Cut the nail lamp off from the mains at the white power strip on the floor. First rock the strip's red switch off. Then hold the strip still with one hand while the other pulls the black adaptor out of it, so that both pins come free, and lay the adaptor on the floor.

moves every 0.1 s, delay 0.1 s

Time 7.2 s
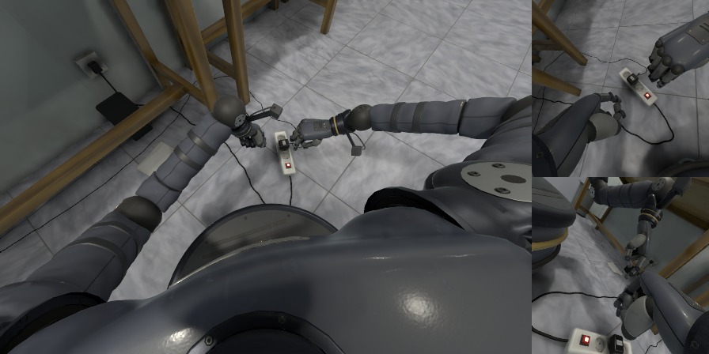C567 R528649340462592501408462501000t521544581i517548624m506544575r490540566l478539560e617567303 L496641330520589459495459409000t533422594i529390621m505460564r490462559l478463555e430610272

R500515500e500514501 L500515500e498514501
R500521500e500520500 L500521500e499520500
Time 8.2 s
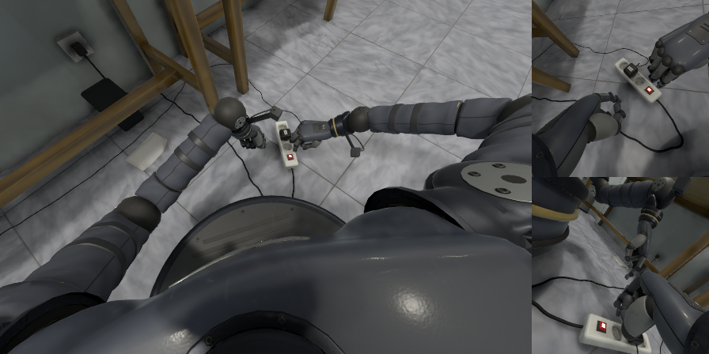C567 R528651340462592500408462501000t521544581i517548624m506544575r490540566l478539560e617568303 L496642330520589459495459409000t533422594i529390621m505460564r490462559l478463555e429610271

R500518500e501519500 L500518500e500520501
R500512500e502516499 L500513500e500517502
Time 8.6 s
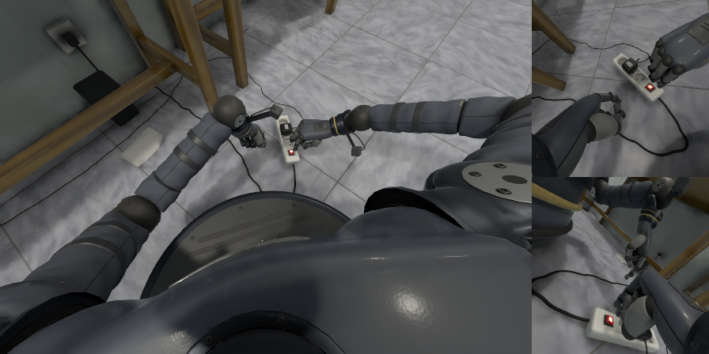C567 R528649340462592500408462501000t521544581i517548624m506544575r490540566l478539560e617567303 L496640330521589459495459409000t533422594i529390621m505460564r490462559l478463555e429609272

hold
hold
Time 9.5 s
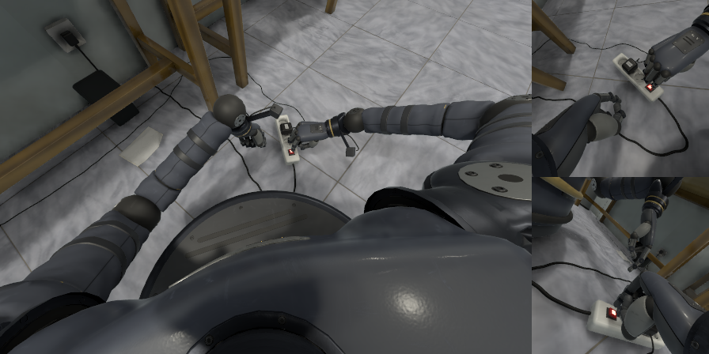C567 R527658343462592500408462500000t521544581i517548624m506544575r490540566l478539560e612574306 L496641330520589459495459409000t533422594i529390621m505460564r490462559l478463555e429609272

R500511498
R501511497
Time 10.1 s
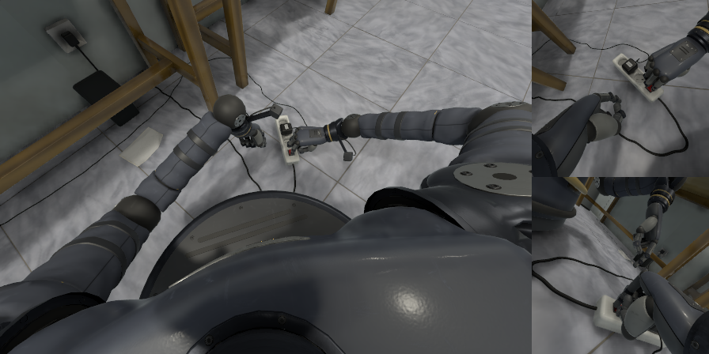C567 R527661343460592501408460500000t521544581i517549625m506544575r490540566l478539560e612576306 L496640330521589459495459409000t533422594i529390621m505460564r490462559l478463555e429610272

R501513498
R500507499
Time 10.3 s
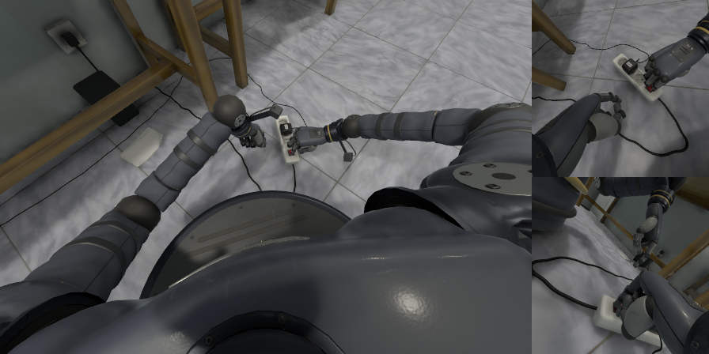C567 R527661343460592501408460499000t521544581i517549625m506544575r490540566l478539560e612576306 L496641330521589459495459409000t533422594i529390621m505460564r490462559l478463555e429610273

R499501501
R499495502i500501500
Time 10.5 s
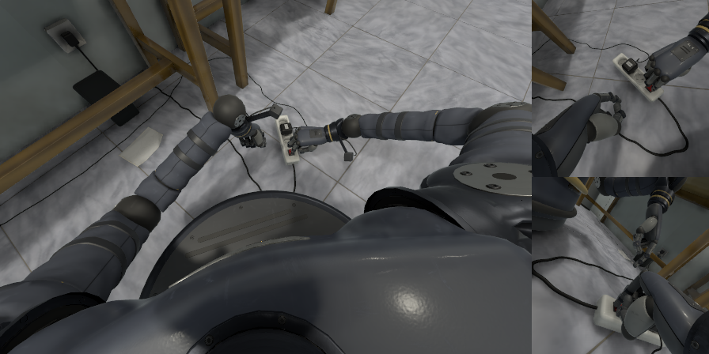C567 R527661343461592500408461500000t521544581i517550625m506544575r490540566l478539560e612575306 L496641330521589459495459409000t533422594i529390621m505460564r490462559l478463555e429610272

R499486502i500501500
R500478502i500497499
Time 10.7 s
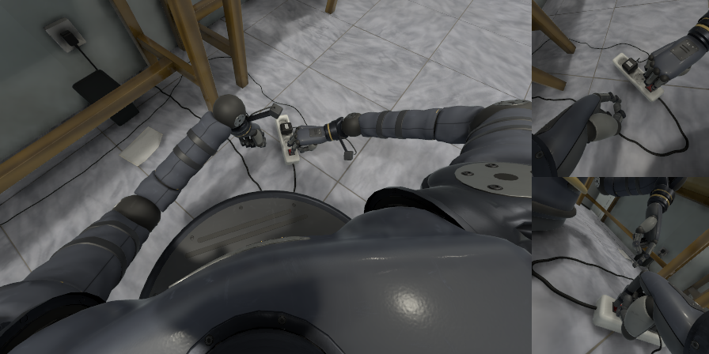C567 R527660343461592500408461500000t521544581i517550625m506544575r490540566l478539560e612575306 L495641330520589459495459409000t533422594i529390621m505460564r490462559l478463555e429609272

R505473504i500499500
R509472505
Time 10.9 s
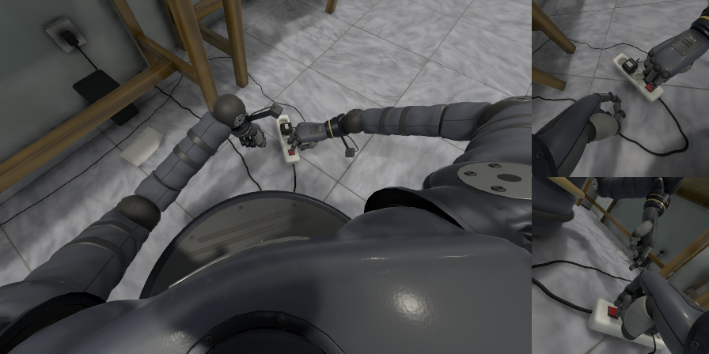C567 R527656343462592500408462500000t521544581i517550625m506544575r490540566l478539560e613572305 L496640330521589459495459409000t533422594i529390621m505460564r490462559l478463555e429609272

R507482503i500499500
R503494501
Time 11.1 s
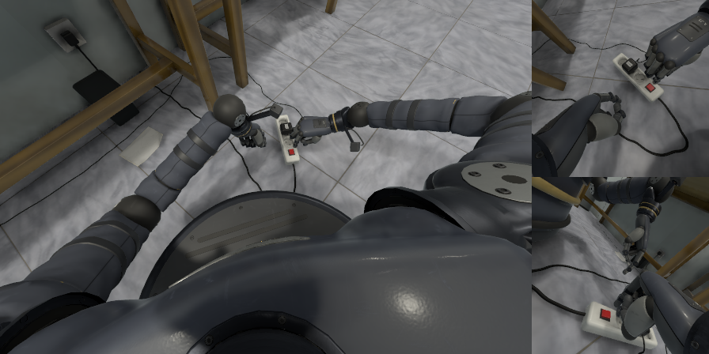C567 R529648345462592500408462500000t521544581i517549625m506544575r490540566l478539560e616567304 L496640330520589459495459409000t533422594i529390621m505460564r490462559l478463555e429609272

hold
hold
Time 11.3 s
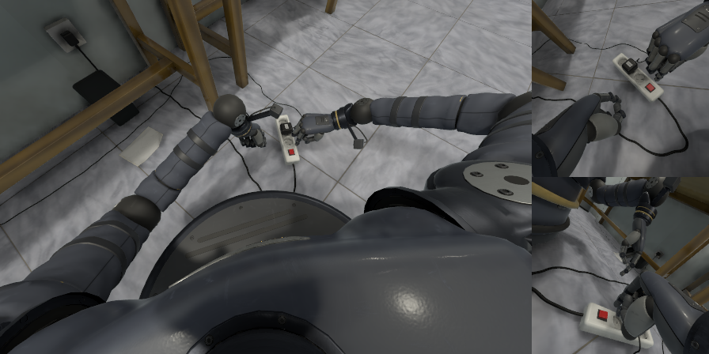C567 R530648345462592500408462500000t521544581i517548625m506544575r490540566l478539560e616567304 L496641330520589459495459409000t533422594i529390621m505460564r490462559l478463555e429609272

hold
Rt500500508i499509503m500500504
Rt498491529i500528505m499505522
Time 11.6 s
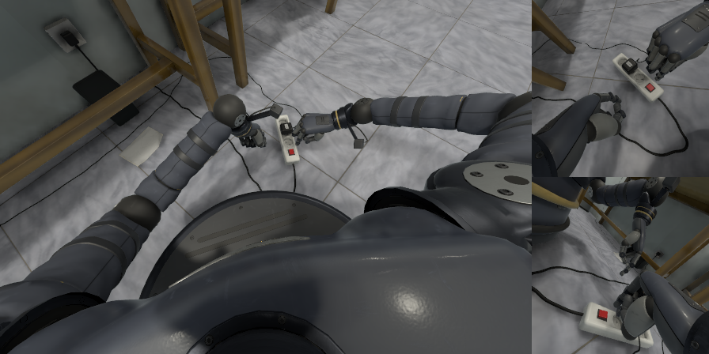C567 R530648345462592500408462500000t521544581i517548625m506544575r490540566l478539560e616567304 L496641330520589459495459409000t533422594i529390621m505460564r490462559l478463555e429609272

Rt496467542i501545502m498525542
Rt495449534i504545498m499548544
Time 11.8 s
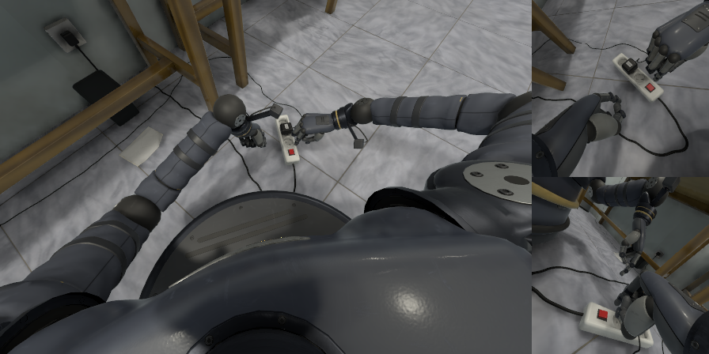C567 R530648345462592500408462500000t520542599i516565628m506545588r490540566l478539560e616567304 L496641330520589459495459409000t533422594i529390621m505460564r490462559l478463555e429609272

Rt497454515i506532495m500551528l501500500
Rt498471500i506516496m502538508
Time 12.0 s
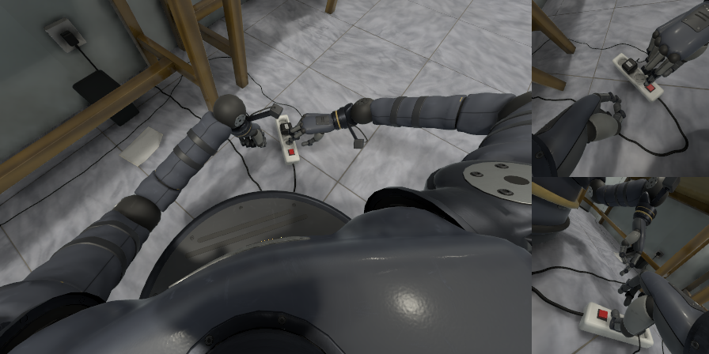C567 R530648345462592500408462500046t517517623i518590628m504565616r490540566l478539560e616567304 L496641330520589459495459409000t533422594i529390621m505460564r490462559l478463555e429609272

Rm502521500
Rm501510500
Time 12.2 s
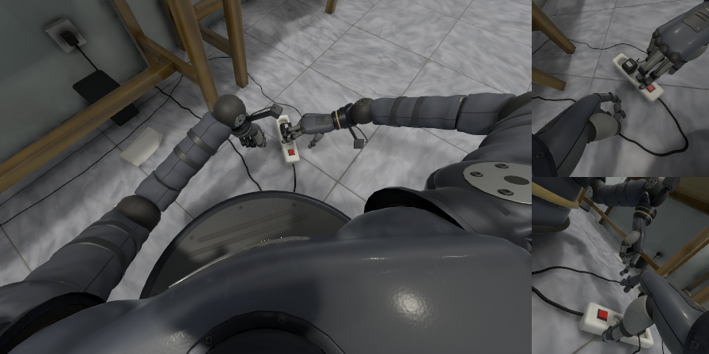C567 R530648345462592500408462500095t515491624i523602625m505600625r490540566l479539560e616567304 L496641330520589459495459409000t533422594i529390621m505460564r490462559l478463555e429609272

hold
hold
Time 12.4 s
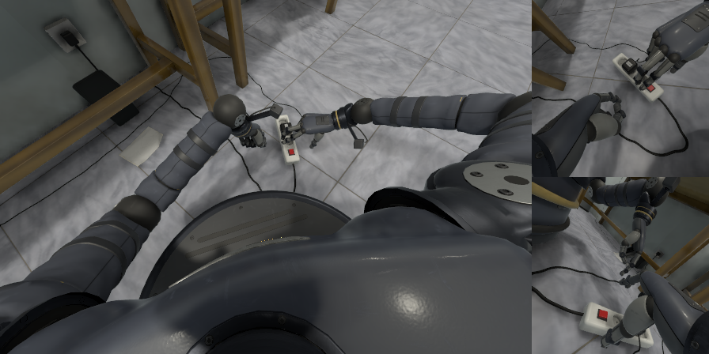C567 R530648345462592500408462500096t515488623i523602625m506607625r490540566l479539560e616567304 L496641330520589459495459409000t533422594i529390621m505460564r490462559l478463555e429609272

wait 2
R499500504496505501500t500512501i500494500m500492500
R498500508491510503500t500516501i500490500m500488500
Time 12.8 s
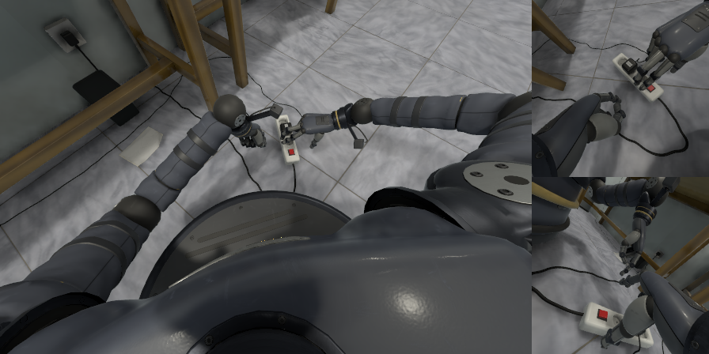C567 R530648345462592500408462501096t515488623i523602625m506606625r490540566l479539560e616567304 L496641330520589459495459409000t533422594i529390621m505460564r490462559l478463555e429609272

R497501511488513504500t500515501m500489500
R497501513486516505500t500506500i500491499m500488500
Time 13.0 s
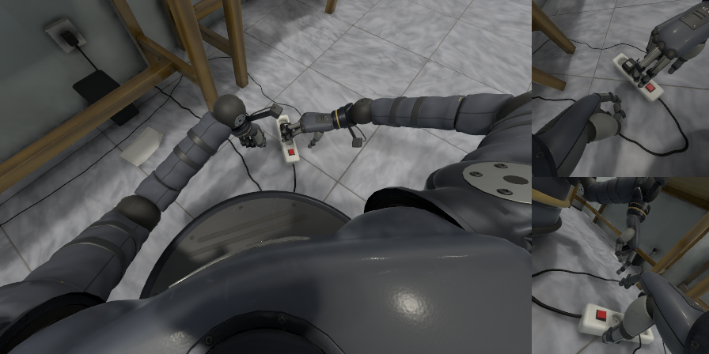C567 R529648347459591496409460513080t515501624i523594626m506597625r490540566l479539560e615569304 L496641330520589459495459409000t533422594i529390621m505460564r490462559l478463555e429609272

R496501515483518506500t500505500i500496500m500495500
R497502517481520506500t500503500i500495500m500495500 L501500500
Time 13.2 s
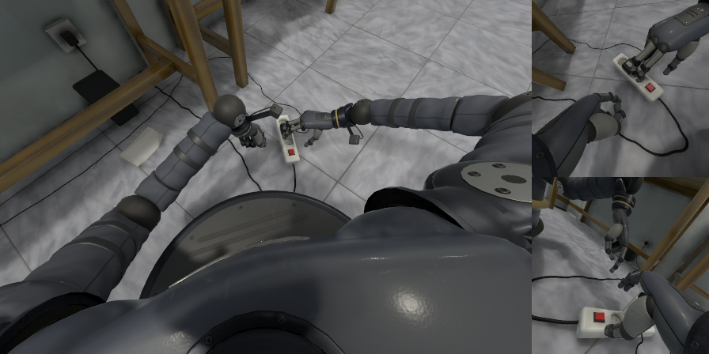C567 R528648350454588491414458529071t515504624i523590625m506591626r490540566l479539560e615570305 L496641330520589459495459409000t533422594i529390621m505460564r490462559l478463555e429609272

R497502518481522506500t500504500i500498500m500499500 L507502502
R496501518480523507500t501514499i500493500m500493499r500500498l500501498 L515503504
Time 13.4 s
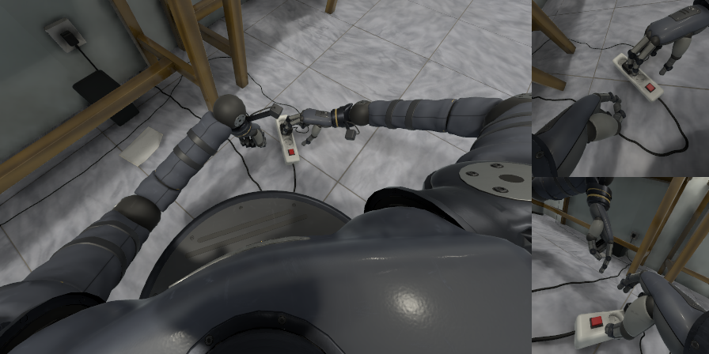C567 R527649354448584485422460548067t515507624i523588625m506590625r490540566l479539560e614572305 L496641330520589459495459409000t533422594i529390621m505460564r490462559l478463555e430609272

R496502517480523507500t500503500i500499500m500498500r500500499l500500499 L522505507e515495510
R496502517480522507500t500497500m500498500r500500501 L526506509e513488516
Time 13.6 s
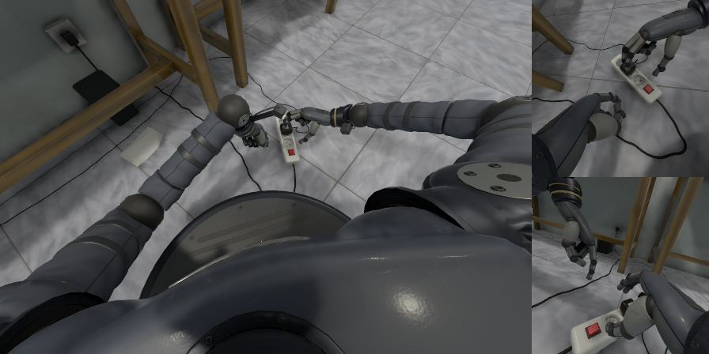C567 R526649358441579482434465567057t515513624i523584625m506586625r490540565l479539559e613573305 L500642331520589458495459409000t533422594i529390621m505460564r490462559l478463555e434608274

R496502517480521507500r500500501l500500501 L529507509e512484519
R497502516481521506500 L530509509e513482520
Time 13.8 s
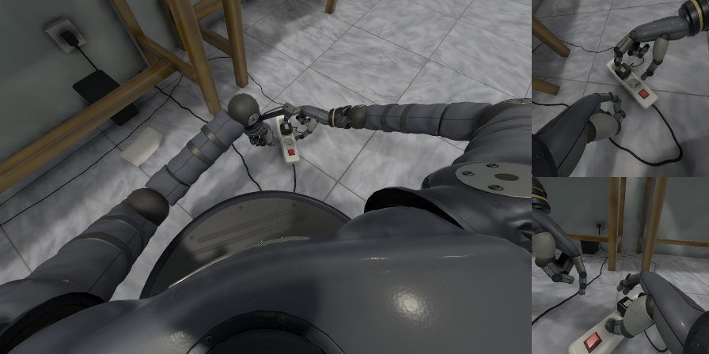C567 R525649361434572481448474581061t515510624i523585625m506586625r490540566l479539559e612575306 L506643333520589458495458409000t533422594i529390621m505460564r490462559l478463555e436605279

R497502514483519505500 L528511509e513482519
R497501512485517505500 L525512508e513482517
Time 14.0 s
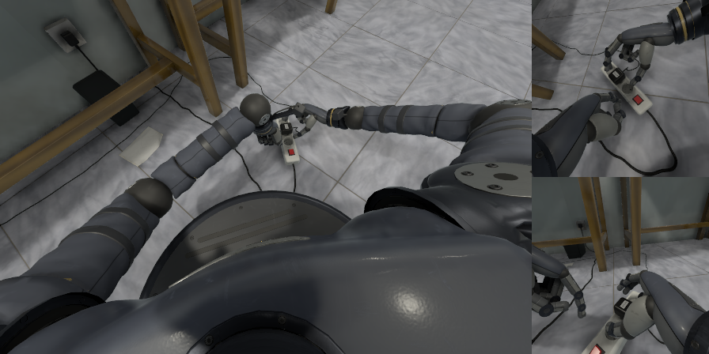C567 R524649364429568481459482589063t515508624i523586625m506586625r490540566l478539560e612575306 L511645334520589458495458409000t533422594i529390621m505460564r490462559l478463555e438603281

R497501510487514504500 L519514506e511486512
R498501508490511503500 L511513504e507491507
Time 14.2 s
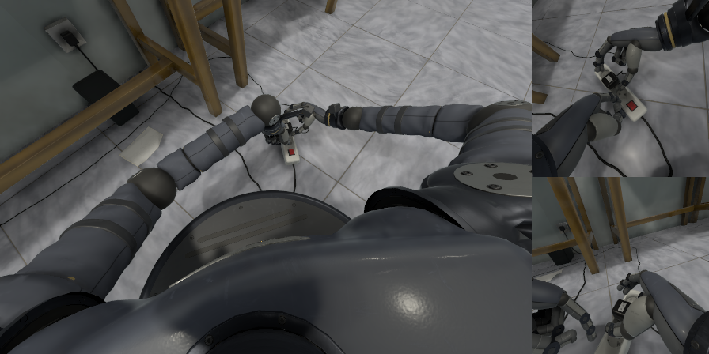C567 R523649367423562484475494597064t515507624i523586625m506586625r490540566l478539560e611576306 L518648337520589458495459409000t533422594i529390621m505460564r490462559l478463555e442597286

R499501505495507502500 L505508502e503496503
hold
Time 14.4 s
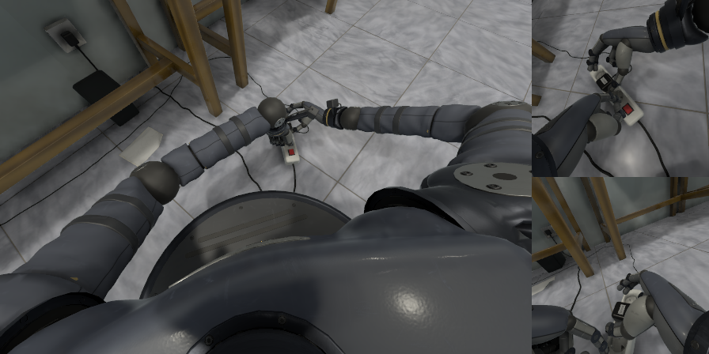C567 R523650369421559485482500598064t515507624i523586625m506586625r490540566l478539560e611577306 L520651337520589459495459409000t533422594i529390621m505460564r490462559l478463555e443596287

L500500500
hold
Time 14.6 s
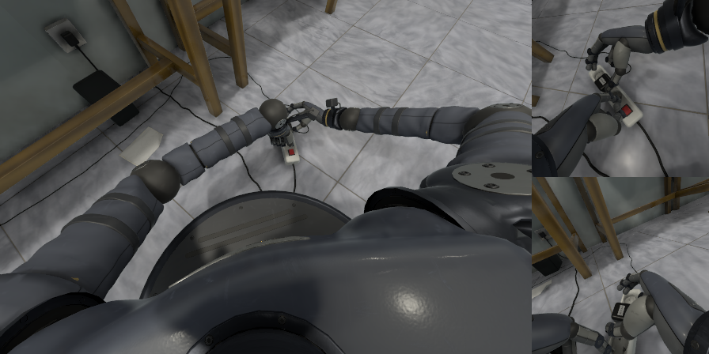C567 R523650369420559486483500599064t515507624i523586625m506586625r490540566l478539560e611577306 L520652337520589459495459409000t533422594i529390621m505460564r490462559l478463555e443596287

R500501500t500505500i500496500m500496500 L500501500
R501508501i500495500m500495500 L501504500500501500500
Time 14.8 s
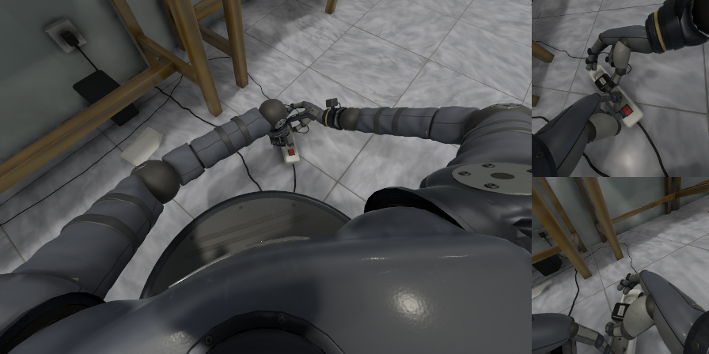C567 R523650369420559486483500599064t515507624i523586625m506586625r490540566l478539560e611577306 L520652337520589459495459409000t533422594i529390621m505460564r490462559l478463555e443596287

R501516501t500505500m500495500 L501508501e500497502
R501520500t500505500i500495500m500495500 L501509500e499496503
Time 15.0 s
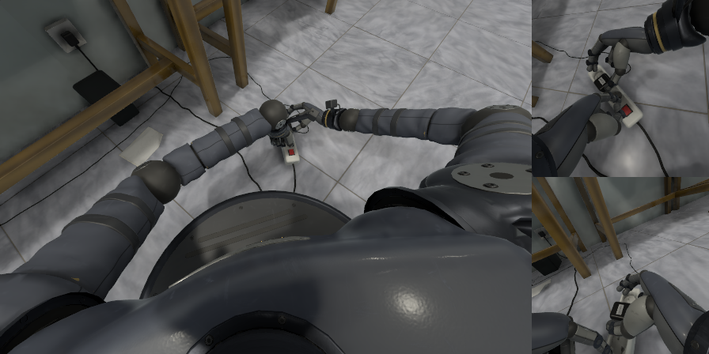C567 R523653369420559486483500599055t515512624i523581625m506582625r490540566l478539560e609580306 L520653337520589458494459409000t533422594i529390621m505460564r490462559l478463555e443596287

R500518500t500504500i500495500m500495500 L500509500e499497503
R500513500t500504500i500495500m500495500 L500508500e499497502
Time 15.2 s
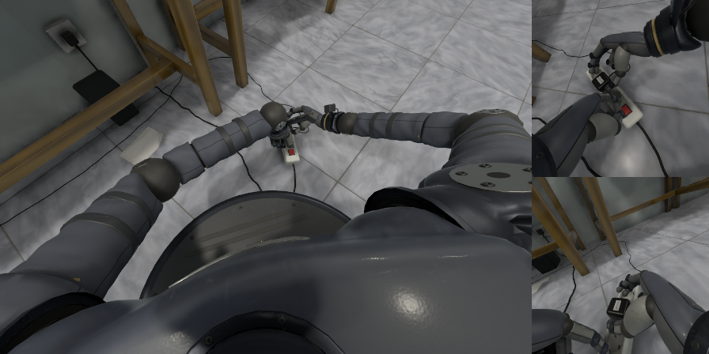C567 R523657369420559486483500598049t515514624i523579625m506579625r490540566l478539560e608582306 L520655337520589458494459409000t533422594i529390621m505460564r490462559l478463555e443595288

R499507500t500504500i500495500m500495500 L499508499e498497501
R500503500t500504500i500495500m500495500 L498508498e497498501
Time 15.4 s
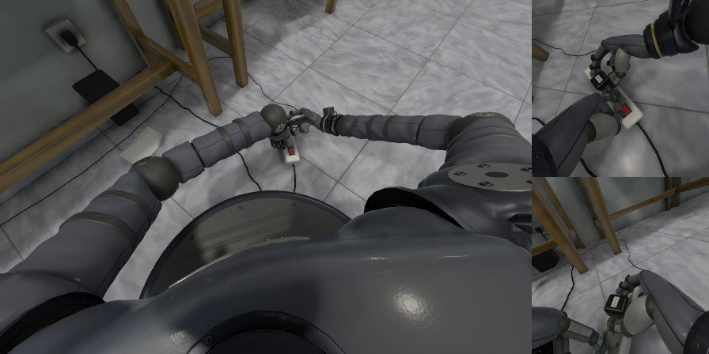C567 R523659369420559486483500598044t515516624i523576625m506576625r490540566l478539560e607584306 L520657337520589459494459409000t533422594i529390621m505460564r490462559l478463555e443595288

Rt500504500i500495500m500495500 L497510497e496500500
Rt500504500i501500500m500501500 L496515494i499500501e497503498
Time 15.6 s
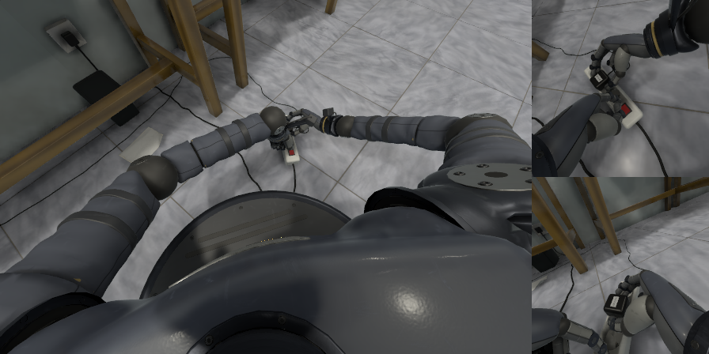C567 R523659370420559486483500599040t515519624i523574626m506574626r490540566l478539560e607584306 L520658338521589460494460408000t533422594i530391621m505460564r490462559l478463555e442594289

Rt500504500i500501500m500501500 L495519492i498500501
Rt500504500 L495522491
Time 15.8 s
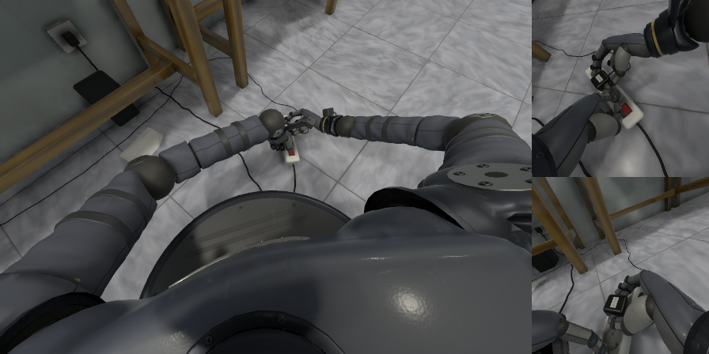C567 R523659370420559486483500598039t515521624i524575626m506575626r490540566l478539560e607584306 L520658338522590463494463407000t533422594i531392622m505460564r490462559l478463555e440595288

Rt500505500 L495523491i497498500
Rt500510498i500493499m500494498 L496523491
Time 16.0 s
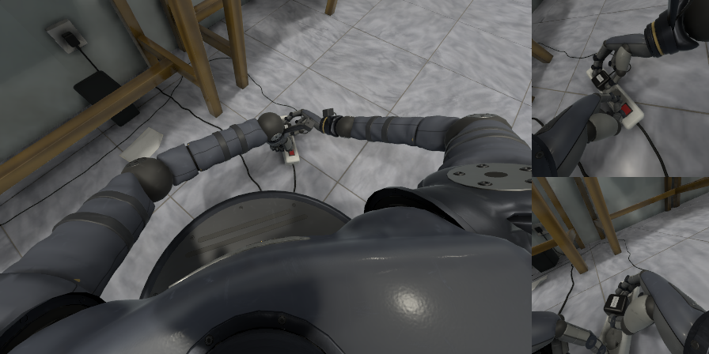C567 R523659370420559486483500599038t515522625i524575626m506575626r490540566l478539560e607584306 L520659338523591465494466406000t533422594i531392622m505460564r490462559l478463555e439596288

Rt503531489i498482496m500483494r500500497l501500498 Li496497499
Rt506549475i497471491m499473489
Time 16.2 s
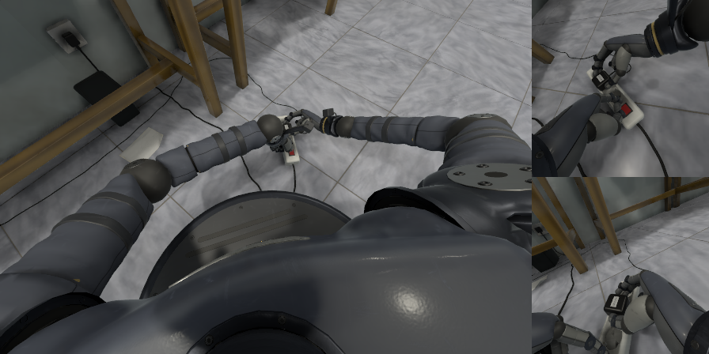C567 R523659370420559486483500599035t515524624i524574626m506574625r490540566l479539559e607584306 L520659338523591467494467406000t533422594i531392622m505460564r490462559l478463555e439596288

Rt507553469i497469489m499471487r500500497l501500497 Li495496499
Rt507553469i497468488m499470487r500500497l501500497 Li495496499
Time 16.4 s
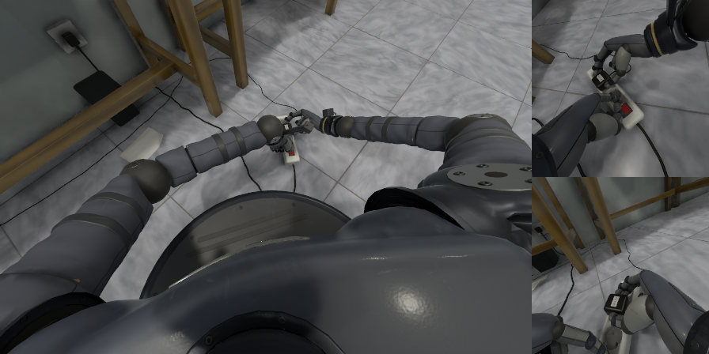C567 R523659370420559486483500599033t515525624i524573625m507573625r490540563l479539558e607584306 L520659338524591467494467406000t533422594i531392622m505460564r490462559l478463555e439596288

Rr500500497 Li494496499
Rt507553468r500500497l500500498
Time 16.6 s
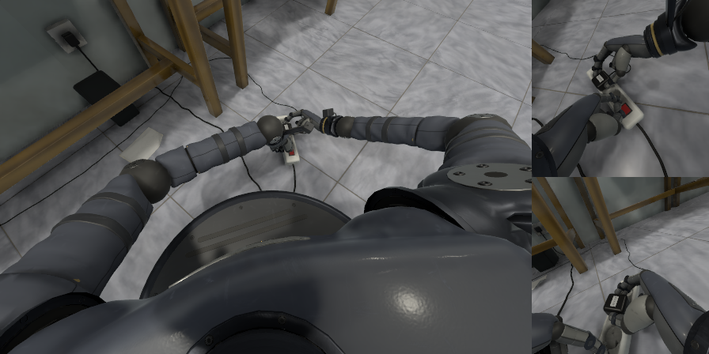C567 R523660370420559486483500599033t517525624i525572625m512573625r490540562l479539556e607584306 L520659337524591467493468406000t533422594i530392622m505460564r490462559l478463555e438596287

R499501501r500500497l500500498 Li494496498
Li494495498
Rt507554467i495470489r500501497l500501498
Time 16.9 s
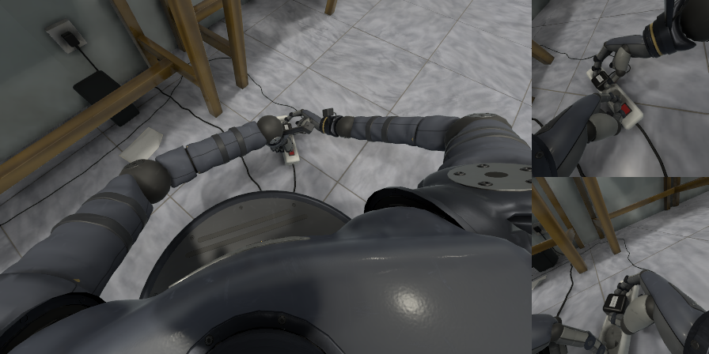C567 R523660370420559486483500599033t517524624i525572625m512572625r490540559l479539553e607584306 L520659337524591467493468406000t533422594i529391621m505460564r490462559l478463555e439596287

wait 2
R500497500m493471487r499501499l500501499
R500494500
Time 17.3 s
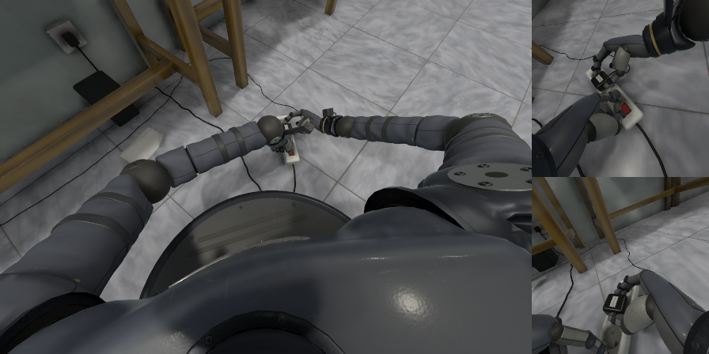C567 R523660370420559486483500599033t516524624i525572625m511572625r490541557l479540552e607584306 L520659337524591467493468406000t533422594i529391621m505460564r490462559l478463555e438596287

R500490501 Li494496500
R500487501m501471487r500501499l500501499
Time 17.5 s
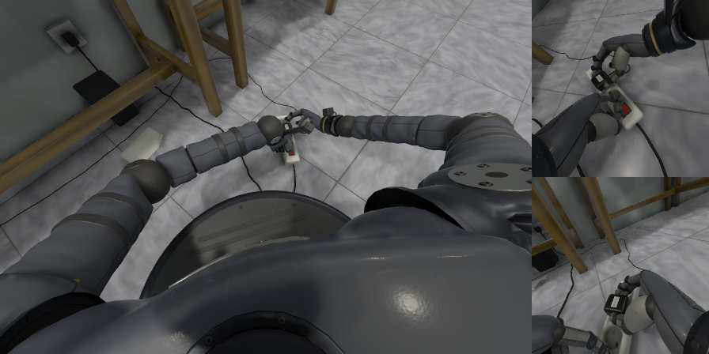C567 R523658370421559486483500599033t513525624i523573625m503573625r490541557l478541552e607583306 L520659337524591467493468406000t533422594i529391621m505460564r490462559l478463555e438596287

R500483501
R500484501
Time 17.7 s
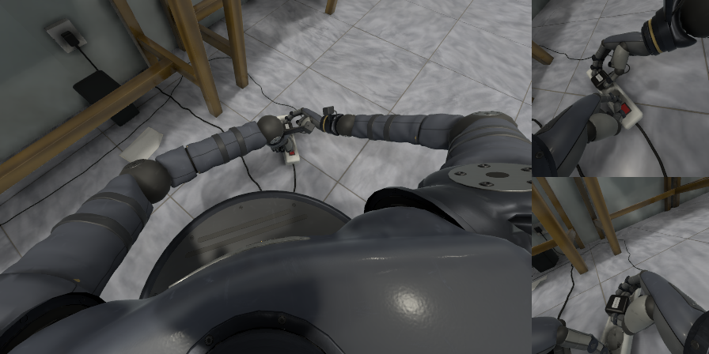C567 R523656370420559486483500599033t514525624i523573625m506573625r490542556l478542551e609581306 L520659337524591467493468406000t533422594i530388621m505460564r490462559l478463555e439596287

R502497499
R501502499 Li493503501
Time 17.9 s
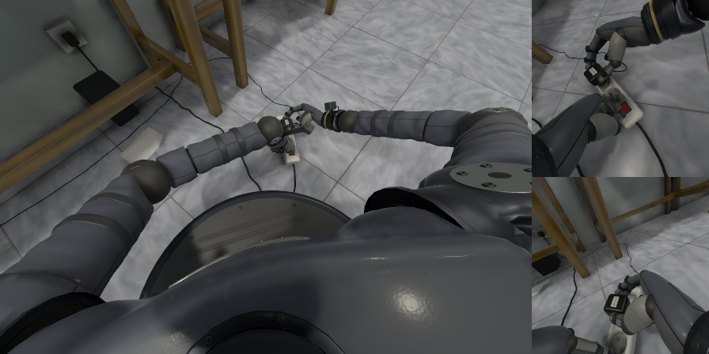C567 R523652370420559487483499599033t515525624i524572625m508573625r490542556l478542551e609580306 L520660337523591466493467406000t533422594i530385620m505460564r490462559l478463555e439596287

hold
R500502499 Li493504501
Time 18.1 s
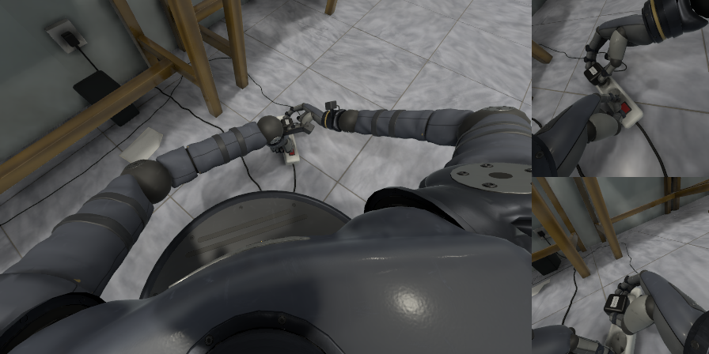C567 R523652370420559486483499599033t515525624i524572625m508573625r490542556l478542551e610579306 L520660337523591466493467406000t533422594i530385620m505460564r490462559l478463555e439596287

hold
R500500500 Li493505502
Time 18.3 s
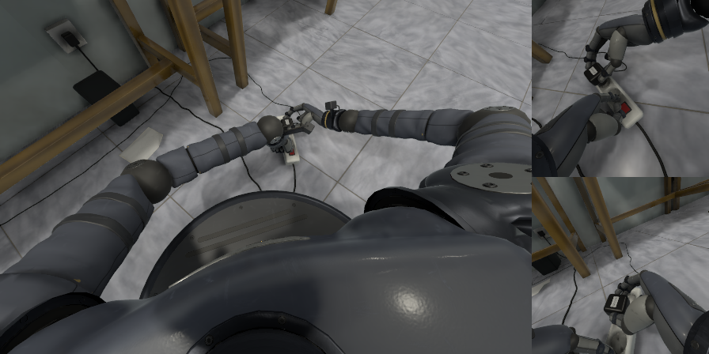C567 R523652370420559486483499599033t515525624i524572625m508573625r490542556l478542551e610579306 L520660337523591466493466406000t533422594i530385619m505460564r490462559l478463555e439596287

R500491500 L496516495i493504502
R501482500500499499500 L497513496
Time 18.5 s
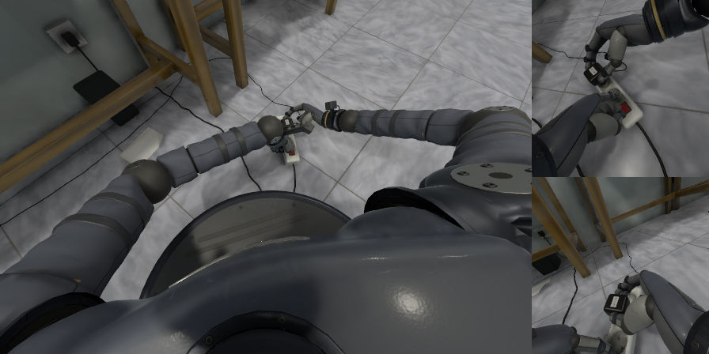C567 R523652370420559486483500599033t515525624i524572625m508573625r490542556l478542551e610579306 L520660337523591466493466406000t533422594i530385619m505460564r490462559l478463555e439596287

R502483500502498496500t510554467m497470486r500501500 L500507498i493505502
R505489499505496492500 L503500501i494506502
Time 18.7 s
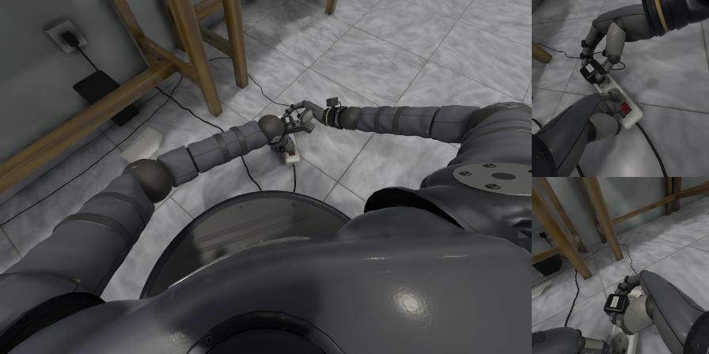C567 R523648370421559486482499598033t515525624i524572625m508573625r490542556l478542551e611576306 L520659337523591465493466406000t533422594i529385619m505460564r490462559l478463555e440596288

R509494498508494488500 L505493503i495507503
R512495499510492486500 L502486502i496506503
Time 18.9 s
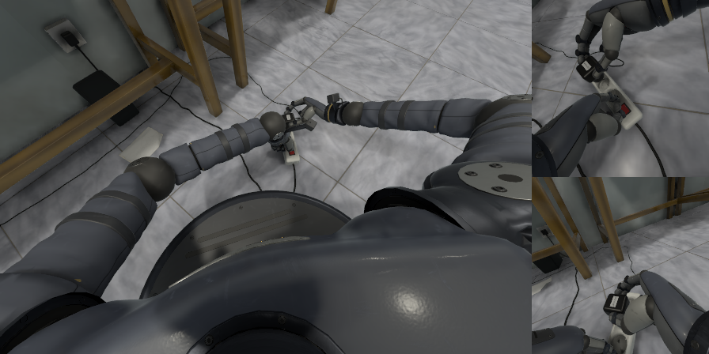C567 R525645369426566486478496598033t517525624i525572625m511573625r490543556l478542551e613570307 L521658338521590462494462408000t533422594i525387620m505460564r490462559l478463555e443594289

R515497498511491484500 L493478500i499506502e491487508
R516499497513491482500 L482473498i504500500e475480510
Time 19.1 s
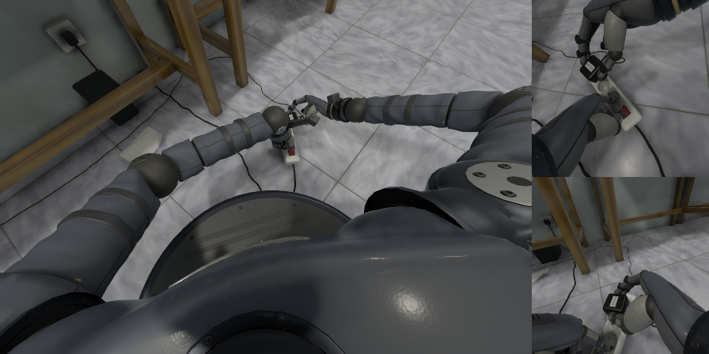C567 R527644369433573487473492596033t517525624i525572625m511573625r490543556l478542551e614567307 L522655338520589460494460408000t533422594i523392622m505460564r490462559l478463555e443593289

R518502497514490480500 L476468496i506498499e468480507
R518504497514489479500 L475464495e469483504
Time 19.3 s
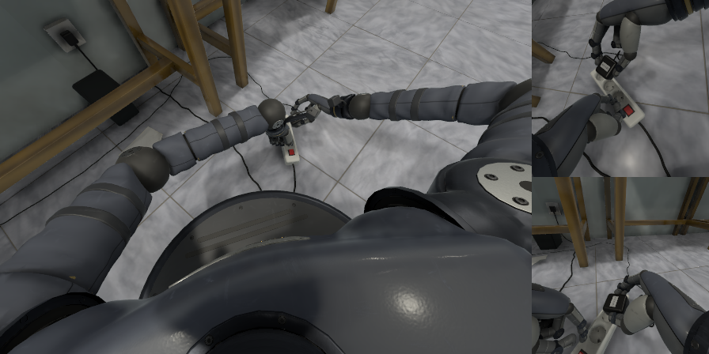C567 R531644369444582491466487593033t517525624i525572625m511573625r490543556l478542551e615562307 L518650337520589459495459409000t533422594i523394623m505460564r490462559l478463555e438589292

R518506497515489479500 L477465496i503498499
R518509496515489478500 L482470497
